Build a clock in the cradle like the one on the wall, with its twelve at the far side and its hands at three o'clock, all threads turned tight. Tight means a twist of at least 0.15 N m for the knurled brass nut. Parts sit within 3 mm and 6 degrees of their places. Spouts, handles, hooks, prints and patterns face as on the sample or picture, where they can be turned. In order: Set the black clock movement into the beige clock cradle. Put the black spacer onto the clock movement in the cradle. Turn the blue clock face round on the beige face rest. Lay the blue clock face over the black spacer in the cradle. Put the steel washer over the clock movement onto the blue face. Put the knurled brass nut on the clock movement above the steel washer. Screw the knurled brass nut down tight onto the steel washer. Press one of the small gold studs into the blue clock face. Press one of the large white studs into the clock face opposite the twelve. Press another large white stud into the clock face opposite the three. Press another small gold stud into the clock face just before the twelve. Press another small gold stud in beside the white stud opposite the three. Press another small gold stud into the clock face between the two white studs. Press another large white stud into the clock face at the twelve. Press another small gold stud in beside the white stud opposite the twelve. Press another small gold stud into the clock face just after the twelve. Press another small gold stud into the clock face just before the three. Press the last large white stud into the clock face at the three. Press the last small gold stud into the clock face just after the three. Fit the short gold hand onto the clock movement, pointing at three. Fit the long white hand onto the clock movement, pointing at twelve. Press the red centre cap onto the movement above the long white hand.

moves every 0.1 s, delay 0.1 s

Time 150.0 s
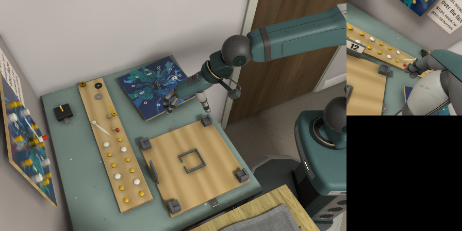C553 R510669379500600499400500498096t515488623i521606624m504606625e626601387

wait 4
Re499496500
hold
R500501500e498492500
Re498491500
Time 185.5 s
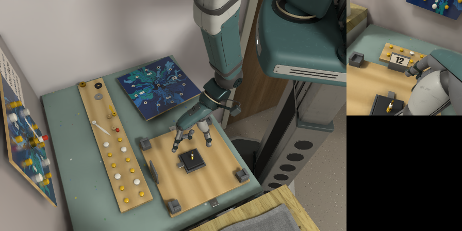C553 R513687359507592462402500482065t515492624i515602625m506543574e521554374

hold
hold
hold
R492497508501503500500t500515501i500489501
R483494517502506500500t500516500
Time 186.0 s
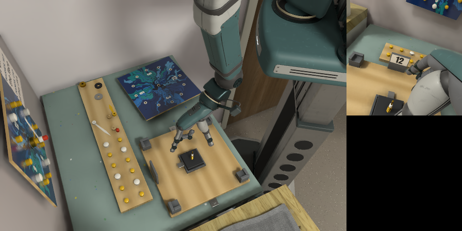C553 R513687359507592462402500482071t515488623i515605624m506543574e521554374

R473494526502508500500t500513498i500487500
R467496532502510501500t500509492i500487489
R463499535503511501500t500511485i500486484
R462502537503511500500t500510485i501489484
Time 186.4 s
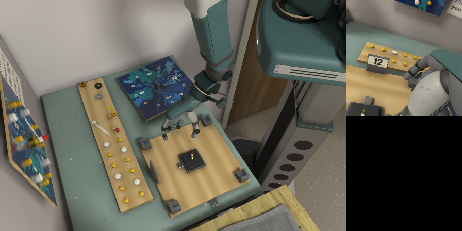C553 R503685368502593464400500493044t516506621i515587623m506543574e516551384

R462503537503511500500t501509491i501494494
R463504537503510500500t500503497i501497498m500500499
R463505537503509500500t500502498i500498499m500500501
R462505538503509500500t500501499i500498499m500500501
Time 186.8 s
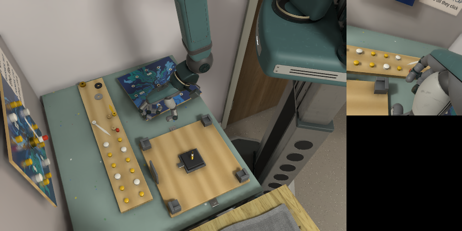C553 R486687383497595468400500509027t516517608i516576609m506543574e510550398

R462506538503508500500t500504499i500496499m500500499
R463507538503508500500t500501500i500499500m500500499
R464508537502507500500t500503499i500497499m500500499
R463508537503506500500t501500500i500501500m500500501
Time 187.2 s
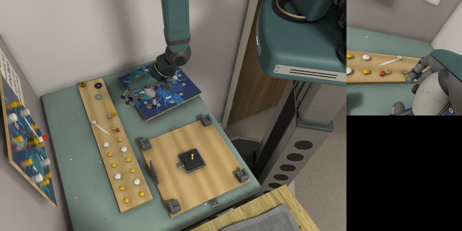C553 R470689398494596472402500521023t516520607i517573607m506543573e506552411

R463509537503506500500
R463509536502505500500t500499500
R464511536502505499500
R464512536502504499500
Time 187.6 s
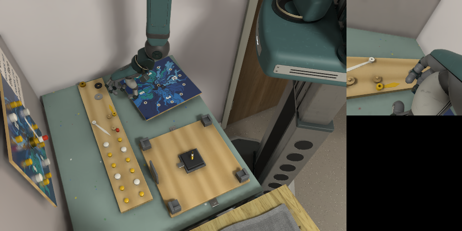C553 R453693413492597476404500529023t517520606i517573607m506543574e503557421

R464513536503504500500
R465514536503503500500
R466515535502503499500
R468516533502502499500
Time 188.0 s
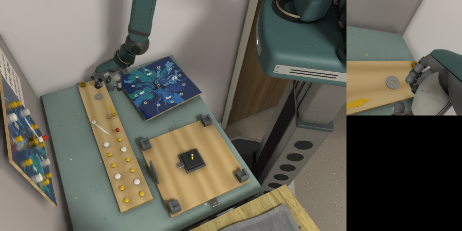C553 R437699428493598480406500535023t516520606i517573607m506543574e501566429

R475516526502502500500
R483513518
R492507509501500500500
hold
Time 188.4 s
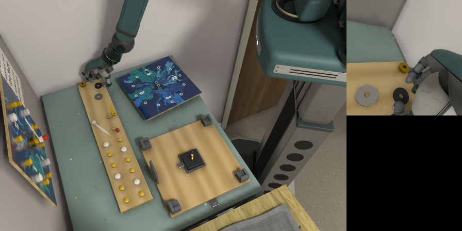C553 R426706438493598482407500537023t516520606i517573607m506543574e499578434

R500500501
hold
hold
R501504501
R501507501
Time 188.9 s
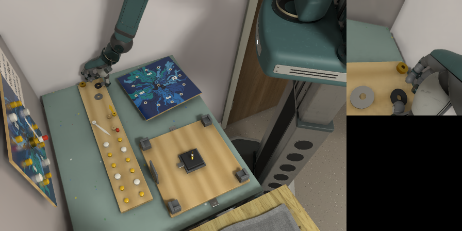C553 R425706439493598483407500537023t516520606i517573607m506543574e499579434

R500509500
R500508500
R500505500
hold
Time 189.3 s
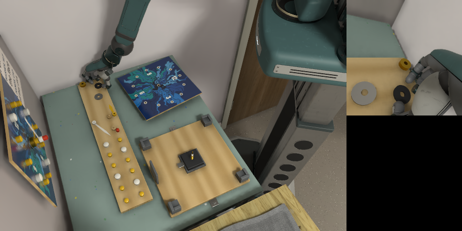C553 R425710439494598483407500537023t516520606i517573607m506543574e499582434

Rt500504500i500495500
hold
hold
Rt501503500i501495500
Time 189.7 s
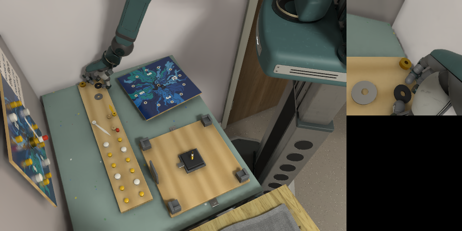C553 R425710439494598483407500537020t517522606i517570607m506543574e499582434

Rt501503500
Ri500495500
Rt500503500i500495500
Ri500498500
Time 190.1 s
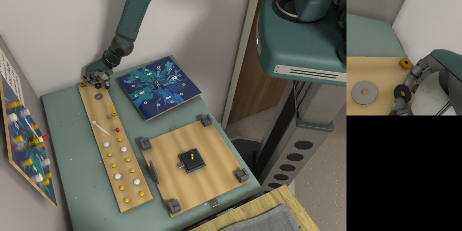C553 R425710439494598483407500537014t517525606i518565607m506543574e499582434

Rt500501500i500499499m500500499
Rt500502499i501497498m500500497
hold
Rt500503499i501496499m500500497
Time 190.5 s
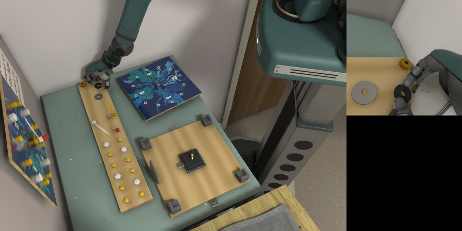C553 R425710439493598483407500537013t517526606i518565607m506544573e499582434

Rm500500497
Rm500500497
Rm500500497
R501500499
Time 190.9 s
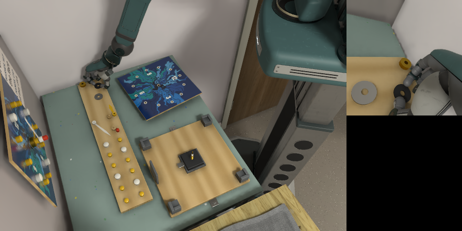C553 R425710439493598483407500537013t518527607i518565608m506544569e499582434

R508495493m500500497
R516488485500498500500
R525483476500497500500
R531481469500496500500m500501499
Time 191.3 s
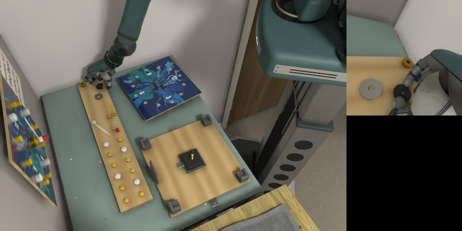C553 R429708436494598483407500536012t518527607i518565608m506544566e499578433

R534482466500495500500i500495498
R536484464500494500500
R536486464499494500500
R536487463499493499500
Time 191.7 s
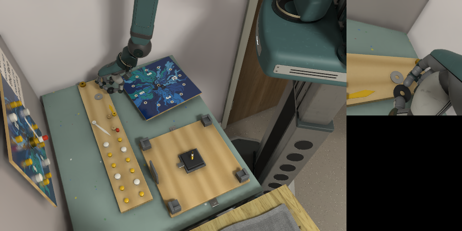C553 R443700423494598482404499529013t518527607i517565608m506545565e501565426

R537488462499492499500
R537489462499492500500
R537490463499492500500
R537491463499491500500
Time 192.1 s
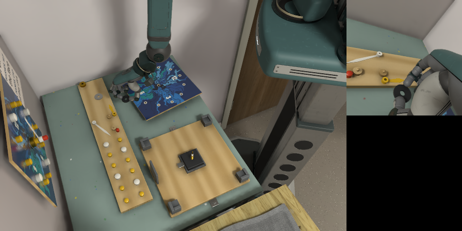C553 R460694408496598481402500519013t518527607i517565608m506545565e504557417

R537492462500490499500
R537492461499490499500
R537493461499489500500
R538494462499489500500
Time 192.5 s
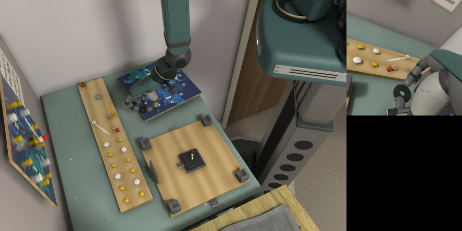C553 R476691393499598480400500505013t518527607i517565608m506545565e507552406

R538496462499488499500
R538497461499487499500
R538499461499487500500
R538501462499486500500
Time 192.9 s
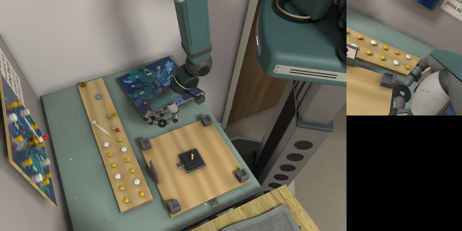C553 R493689377503598480401500487013t518527607i517565608m506545565e512550392

R538504462499486499500
R536506464499486499500
R529509471499489499500
R520509480499493500500
